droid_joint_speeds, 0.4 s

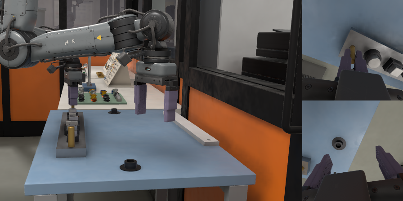R joints -11 -3 22 118 4 -106 -57, 331 -377 152, 0 0 -100, 51 -86 0, 94. L joints -50 3 -13 127 36 -75 -9, 132 222 72, 0 0 -100, 26 -97 0, 11. Torso joints 588. Base. Camera 143 -1240 333, 20 97 -17, 98 -20 3

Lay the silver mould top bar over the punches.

[0.00, 0.00, 0.00, 0.00, 0.00, 0.00, 0.00, 0.00, 0.00, 0.00, -0.01, 0.00, 0.04, 0.00, -0.03, 0.72, -0.001, 0.000, 0.000, 0.000]
